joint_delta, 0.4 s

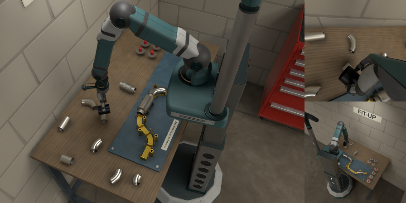R joints -8 53 110 17 71, 486 97 976, -27 53 -80, 37 -71 -60, 28, tips 15 16 124, 15 74 125, 6 45 63. Torso joints 880. Base. Camera 14 849 2162, 16 -58 -80, -96 -27 0

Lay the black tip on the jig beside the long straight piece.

R647470602431173485t502527493i503474493m500500500 B500500500
